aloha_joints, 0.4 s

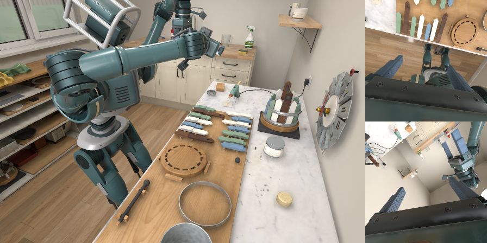R joints 130 33 -110 90 18 44 -55, 439 49 1359, -8 99 -12, -94 -4 35, 110. L joints -8 139 53 105 -31 103 -130, 287 205 1294, 0 0 -100, 0 -100 0, 110. Torso joints 403. Base. Camera 637 -705 1501, -30 80 -53, 93 36 2
[-0.137, 2.423, 0.922, 1.835, -0.542, 1.800, -2.261, 1.00, 2.278, 0.578, -1.911, 1.567, 0.316, 0.768, -0.967, 1.00, 0.403, 0.000, 0.000, 0.000]

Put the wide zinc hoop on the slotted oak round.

[-0.137, 2.424, 0.921, 1.835, -0.542, 1.800, -2.261, 1.00, 2.148, 0.664, -1.875, 1.614, 0.782, 0.325, -0.377, 1.00, 0.403, 0.000, 0.000, 0.000]
